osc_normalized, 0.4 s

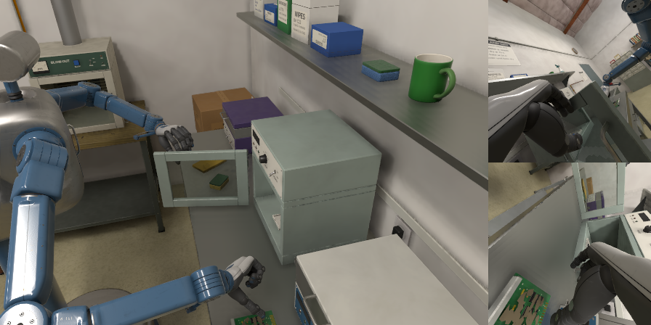R 545 -698 67, 56 -32 -77, 49 87 0, 83, tips 21 -4 177, 22 137 178, 9 62 105, -14 57 94, -31 56 84. L 574 -10 246, 10 -75 -65, -10 64 -76, 56, tips 22 -28 177, 30 -105 178, 6 -106 178, -18 -106 173, -39 -108 155. Camera 132 -1372 1051, 42 74 -52, 86 -51 -4

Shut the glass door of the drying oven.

[0.000, 0.000, 0.000, 0.000, 0.000, 0.000, -0.21, 0.000, 0.000, 0.000, 0.000, 0.000, 0.000, 0.000, 0.000, 0.000, 0.000, 0.000, 0.000, 0.000, 0.000, 0.000, -0.211, -0.393, -0.003, 0.006, -0.008, 0.131, 0.19, 0.000, 0.000, 0.000, 0.000, 0.000, 0.000, 0.000, 0.000, 0.000, 0.000, 0.000, 0.000, 0.000, 0.000, 0.000]
